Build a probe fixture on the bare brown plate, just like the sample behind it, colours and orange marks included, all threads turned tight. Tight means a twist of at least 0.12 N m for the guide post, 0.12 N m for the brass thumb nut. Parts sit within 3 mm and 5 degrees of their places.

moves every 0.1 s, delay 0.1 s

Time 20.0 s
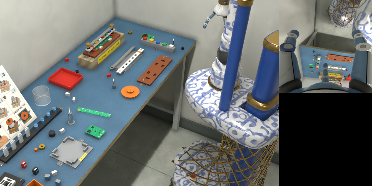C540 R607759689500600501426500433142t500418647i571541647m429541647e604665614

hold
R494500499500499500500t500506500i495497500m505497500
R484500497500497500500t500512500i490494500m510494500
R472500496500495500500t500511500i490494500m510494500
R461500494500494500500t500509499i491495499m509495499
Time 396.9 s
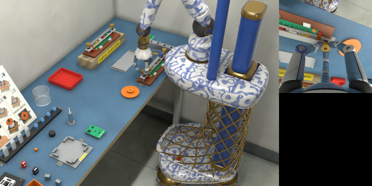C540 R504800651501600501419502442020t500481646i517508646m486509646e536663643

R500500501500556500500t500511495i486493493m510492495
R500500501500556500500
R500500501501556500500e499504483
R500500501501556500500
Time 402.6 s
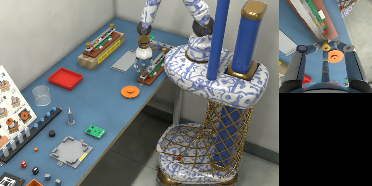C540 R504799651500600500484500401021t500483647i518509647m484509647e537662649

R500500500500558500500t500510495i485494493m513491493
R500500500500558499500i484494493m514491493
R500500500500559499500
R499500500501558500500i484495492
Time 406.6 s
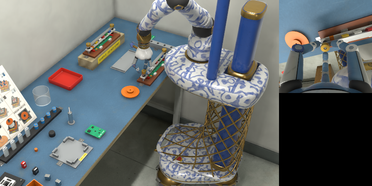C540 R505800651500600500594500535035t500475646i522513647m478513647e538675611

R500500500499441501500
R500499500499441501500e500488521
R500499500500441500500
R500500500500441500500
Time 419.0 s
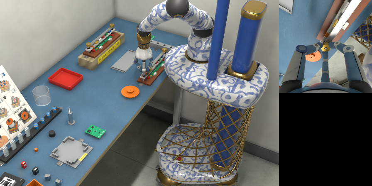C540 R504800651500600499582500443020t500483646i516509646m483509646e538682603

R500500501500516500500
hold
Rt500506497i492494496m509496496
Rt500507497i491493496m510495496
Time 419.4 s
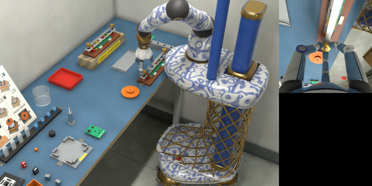C540 R504800651500600500569500428021t500483646i516510646m483510646e538684601

Rt500506498i493495497m508496497
R501499500500502500500t500502499i498498499m502499499
R501500500500503500500t500499500i500500499m500500499
Rt500499500i501501500m499501500
R500500501t500498500i502501500m499501500
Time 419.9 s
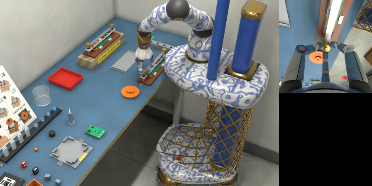C540 R504800651500600500567500426024t500482646i517511646m481510646e538684601

Rt500498500i502501500m498501500
Rt500494500i504502500m496502500
Rm495503500
R500500500500493500500m497502500
R500500500500481500500t500498500m500500501e501497502
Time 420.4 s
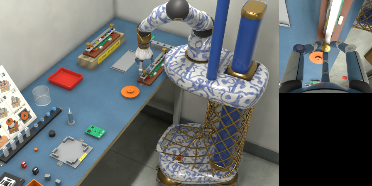C540 R504800651500600500568500427033t500476646i521512646m477513646e538684601

R500499500500465500500i501500500
R500499500500451500500
R500500500499443500500e499487514
R500500500499441500500
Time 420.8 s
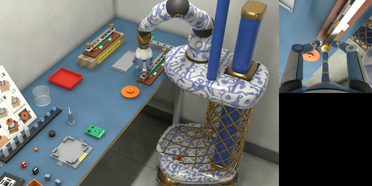C540 R504800651500600500597500475034t500475646i522512646m478512647e538680606

R500500499500440501500
R500499500500440501500e500486518
R501499500500441500500
R500500500499441500500
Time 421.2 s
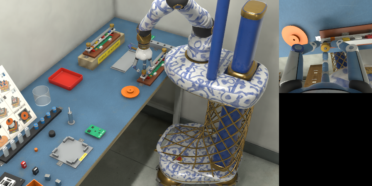C540 R504800651500600500581500559034t500475646i522512646m478512647e538674613

R500500500499441500500e499488521
R500499500499440501500
R500499500500440501500
R500500501500441500500e499491519
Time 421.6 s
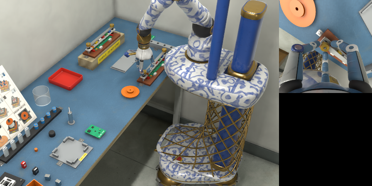C540 R504800651500600500507500600034t500475646i522512646m478512647e537669623

R500500500500441500500
R500499500499441500500
R500499501499441500500e499494519
R500500500500441500500
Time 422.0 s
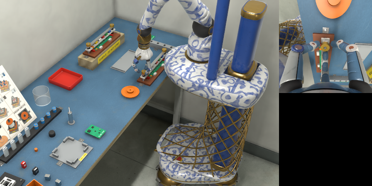C540 R504800651500600500428500569034t500475646i522512646m478512647e537666631

R500500499500441500500
R500500500499441500500
R500500501499440500500
R500499500500441500500
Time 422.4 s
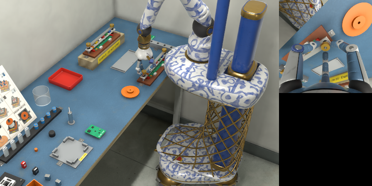C540 R504800651500600500401500489034t500475646i522512646m478512647e536664640

R501499500500441500500
R500500500500441500500e499498514
R500500500499440500500
R500500500499441500500m501500499
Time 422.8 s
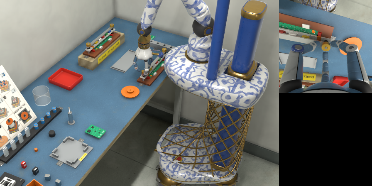C540 R504800651500600500436500423034t500475646i522512646m478512647e536663645

R500500501500448500500t500505500i496498500m505497499
R500500500500460500500m505497500
R500499499500476500500m504498500
R500499500t500505500i496498500m504498500
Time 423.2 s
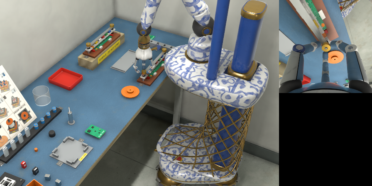C540 R504800651500600500510500401027t500479646i519511646m482510647e536663651

R500500501500501500500i496498500m505498500
R500500500500505500500t500505500i498499500m501500500
R500500500500513500500t500501499i497498498m504498498e500500493
R501500500500525500500t500505497i491495495m509495495
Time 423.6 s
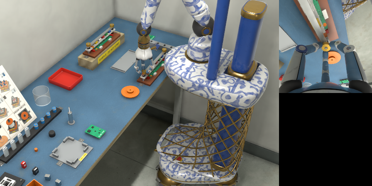C540 R504800651500600500509500400023t500482647i518510647m483510647e536662650

R500500500500538500500t500508495i487493493m513492493
R500500501500550500500t500508497i489495495m511493495
R500500500500557500500t500508496i487495494m511493494
R500500500501558500500t500509496i486494493m512493493
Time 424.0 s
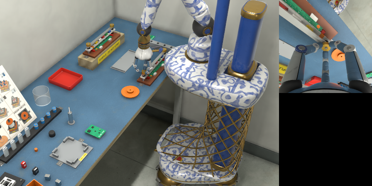C540 R504800651500600499450499413021t500483646i518509646m484509646e536663646

R500500500501558499500i485494493m513493493e501503480
R500500500500558499500
R499500500500557500500
R499500500501558500500t500510496
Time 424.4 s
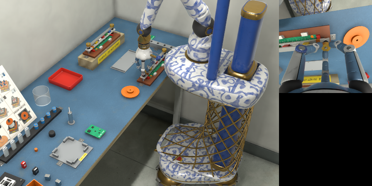C540 R505801651500600500402500480021t500483646i517509646m484508646e536664638

R499500500501558500500e500504479
R499500501500558500500
R499500501500558500500
R499500501501558500500e502507478
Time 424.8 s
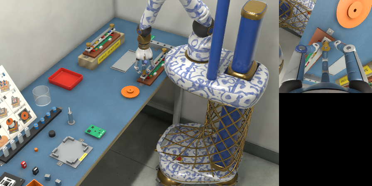C540 R505801651500600500415501552021t500482646i517509646m484508646e536666632

R499500501501558500500
R499500501501558500500
R500500502501558500500e500510477
R500500501501558500500
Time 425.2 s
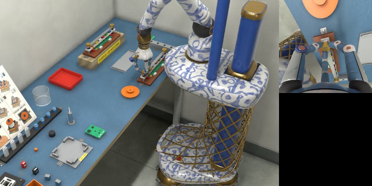C540 R505801651500600499494501600021t500482646i516508646m483507646e537670621

R500500501501558500500t500511495i487495494m514496494
R500500502500559500500e501513479
R500500502500558499500
R500500502501558499500m514493493
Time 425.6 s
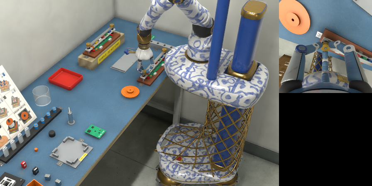C540 R504800651500600499571501570021t500482646i517508646m484509646e538675612

R500500502501558499500
R501500502501558500500i486497494m512490493e501514481
R501500502501552500500i485498494m512488492
R501500501500543499500i485500495m511486493
